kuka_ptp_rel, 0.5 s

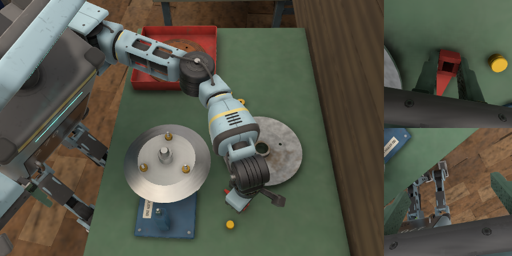R joints 20 136 45 115 -38 91 -131, 355 -247 355, 0 0 -100, 0 -100 0, 110. L joints 115 11 -91 55 -94 86 29, 648 99 24, 1 0 -100, -25 -97 0, 25. Torso joints 357. Base. Camera 712 -210 882, -31 45 -84, 87 49 -6

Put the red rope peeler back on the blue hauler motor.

L: PTP_REL {A1 9.12, A2 0.50, A3 3.75, A4 4.74, A5 4.38, A6 9.58, A7 -12.38}
L: GRIP(0.0)
